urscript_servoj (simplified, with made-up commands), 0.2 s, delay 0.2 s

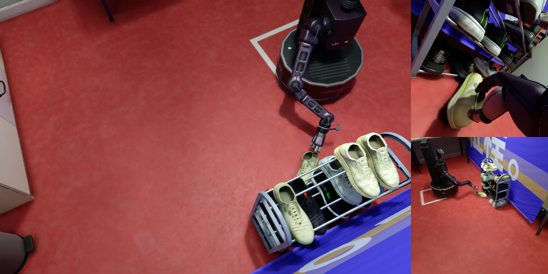R joints 42 27 -69 71 -6 -68 98, 598 -202 120, 27 -14 -95, 78 -55 30, 36, tips 12 15 104, 20 63 105, 5 64 105, -8 33 55, -18 33 50. Torso joints 48. Base. Camera 1151 -855 1743, -43 1 -90, 17 98 -7
servoj([0.7355, 0.4761, -1.2016, 1.2351, -0.1098, -1.1801, 1.7062])
rq_move(141)
set_thumb([0.012, 0.015, 0.104])
set_index([0.020, 0.063, 0.105])
set_middle([0.005, 0.064, 0.105])
set_ring([-0.008, 0.033, 0.055])
set_little([-0.018, 0.033, 0.050])
set_torso([0.048])
set_base([0.000, 0.000, 0.0000])

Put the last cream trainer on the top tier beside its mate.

servoj([0.6204, 0.6015, -1.1223, 1.3417, -0.2157, -1.0191, 1.9428])
set_middle([0.005, 0.063, 0.105])
set_ring([-0.008, 0.034, 0.055])
set_base([0.000, 0.000, 0.0001])
